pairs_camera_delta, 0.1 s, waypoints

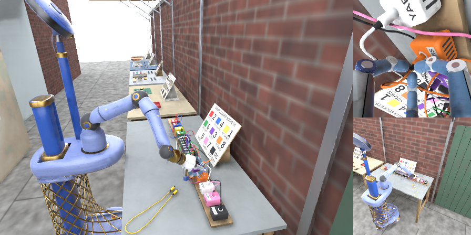R 145 286 1135, 77 47 43, -49 2 87, 12, tips 0 -15 133, 11 6 132, -12 7 132. Base. Camera 1618, -2 -92 -38

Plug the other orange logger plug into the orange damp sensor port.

position x=+0 y=+0 z=+0 rotation rx=+0.0 ry=+0.0 rz=+0.0 grip=+4 thumb thumb_x=+0 thumb_y=-1 thumb_z=+0 index index_x=+1 index_y=+1 index_z=+1 middle middle_x=-2 middle_y=+0 middle_z=+0 | base forward=+0 left=+0 turn_left=+0.0
